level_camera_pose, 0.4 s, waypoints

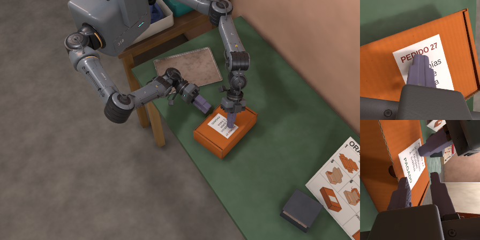R 16 1503 996, 72 29 -63, 21 -96 -19, 30. L 116 1524 920, -14 85 -50, -91 -31 -27, 0. Base. Camera 1618, -6 85 53, 100 7 0
R504876499572529437521404481030 L529881480486585450409469473000 B500500500

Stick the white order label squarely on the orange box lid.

R492869490570537438528407475030 L523880486486585450409469473000
